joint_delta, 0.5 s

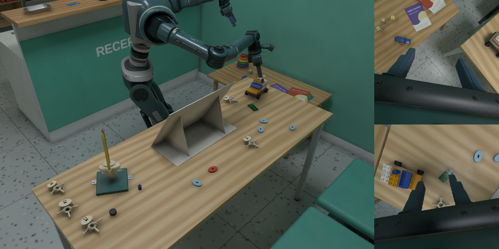R joints 67 44 -70 87 -122 83 59, 575 -274 211, 29 -10 -95, -33 -94 0, 46. L joints 61 44 -47 87 -118 78 9, 618 260 305, 49 -20 -85, -37 -93 1, 78. Torso joints 434. Base. Camera -164 -1688 1006, 19 78 -59, 97 -23 0

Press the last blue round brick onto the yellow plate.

R484681553645559570616500 L500500500500499500500500 B500500500
